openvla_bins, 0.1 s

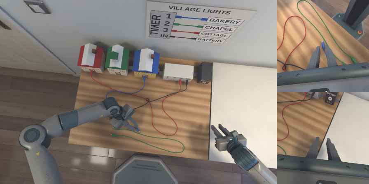R 420 190 1032, -7 -33 94, 99 -15 2, 28. L -24 199 1105, 41 51 76, -66 74 -14, 21. Base. Camera 1166, -2 -20 -98

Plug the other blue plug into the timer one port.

128 128 128 128 128 128 56 130 131 132 128 128 128 41 128 128 128
